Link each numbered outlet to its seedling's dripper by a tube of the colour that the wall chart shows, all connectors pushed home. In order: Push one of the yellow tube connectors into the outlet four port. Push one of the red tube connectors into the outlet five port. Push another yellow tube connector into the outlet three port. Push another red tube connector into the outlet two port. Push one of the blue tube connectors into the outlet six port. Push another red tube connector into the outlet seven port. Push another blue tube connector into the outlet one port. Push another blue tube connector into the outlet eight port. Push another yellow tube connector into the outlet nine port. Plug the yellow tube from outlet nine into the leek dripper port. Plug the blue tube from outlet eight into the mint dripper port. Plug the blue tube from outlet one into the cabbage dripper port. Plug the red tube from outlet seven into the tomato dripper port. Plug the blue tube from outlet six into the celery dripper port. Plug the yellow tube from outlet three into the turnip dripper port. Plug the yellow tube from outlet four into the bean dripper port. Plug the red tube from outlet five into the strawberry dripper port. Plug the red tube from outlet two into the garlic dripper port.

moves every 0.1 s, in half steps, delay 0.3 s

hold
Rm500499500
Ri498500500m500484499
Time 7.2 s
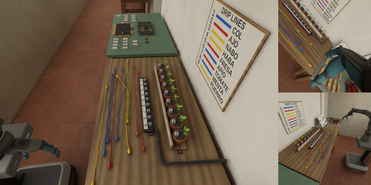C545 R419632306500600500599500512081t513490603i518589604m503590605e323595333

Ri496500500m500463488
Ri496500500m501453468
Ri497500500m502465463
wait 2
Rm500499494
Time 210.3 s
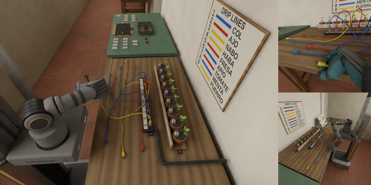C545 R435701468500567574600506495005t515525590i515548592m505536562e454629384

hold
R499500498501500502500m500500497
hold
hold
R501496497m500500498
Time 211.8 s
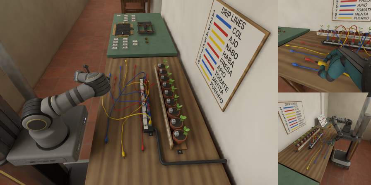C545 R443676461500576565600503497003t515527590i515547592m505538552e458610371

R581410433452490488500t502512495i502489494e485436427
R584424431452490488500e483448435
R586438427452492488500e484460444
R588448426452492488500e485468450
R587458424452490488500
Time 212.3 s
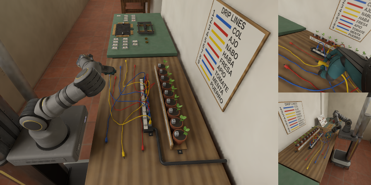C545 R459656447504593537600494505002t515528590i515547591m505538552e456594355

R589466423452490488500
R589472423452490488500
R589478423454492487500
R590484422454492487500
R589488420454490487500e496494482
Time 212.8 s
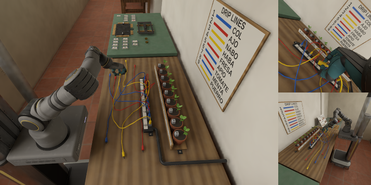C545 R478648431511599504598488515002t515528590i515547592m505538552e453588345

R591494419452490488500
R593496418452490488500
R593500418452492488500
R594502417454492487500
R597506413454490487500
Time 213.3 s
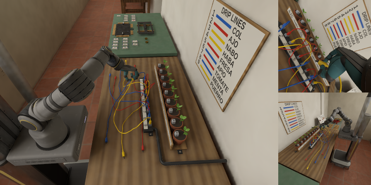C545 R499645412522592469595486527002t515528590i515547592m505538552e451586341

R600508411455490488500e507510489
R603510409455490488500e510516489
R603514409455492488500e514520491
R603522409458492489500e516524492
R603528412462492488500e520530494
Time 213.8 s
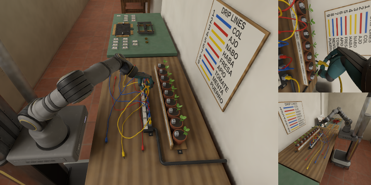C545 R518646395532577444592488537002t515528590i515547592m505538552e452587340

R600546418471492492500e526540493
R594564427480494494500e532552494
R580584443
R562592459
R537584477
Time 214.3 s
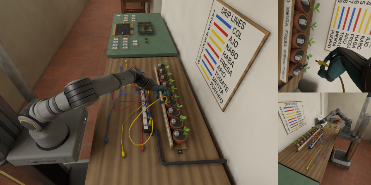C545 R540653376539558429590493544002t516528590i515547592m505538552e456594338

R517566489
R505540497
Rt500508496i502492495
R500506500t499505498i501495497
hold
